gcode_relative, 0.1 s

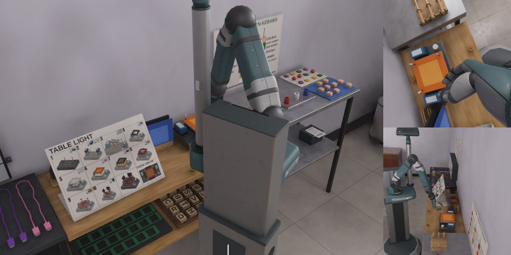R 297 435 184, 6 87 -50, 30 -49 -82, 20, tips 15 29 124, 21 64 126, 4 64 126. Base. Camera -871 -412 1033, 66 52 -54, 60 -80 -3

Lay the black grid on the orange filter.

G91 G1 X-4.5 Y10.7 Z9.1 A-1.5 B-3.5 C7.6 S20.0
